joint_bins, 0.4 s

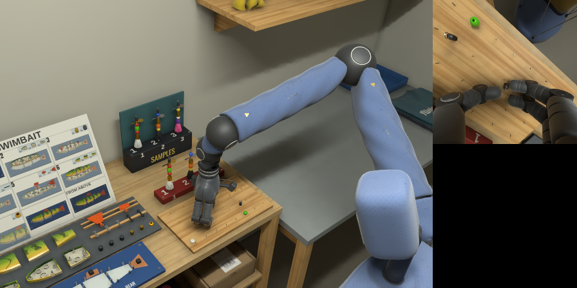R joints 128 15 -110 113 -67 30 58, 627 60 897, -1 0 -100, -64 77 0, 12, tips 0 -18 159, 15 17 160, -15 17 160. Torso joints 441. Base. Camera -211 671 1937, 65 -49 -59, -57 -82 5

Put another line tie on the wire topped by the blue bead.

128 128 128 128 128 128 128 4 128 132 128 128 124 128 128 124 128 128 128 128 128
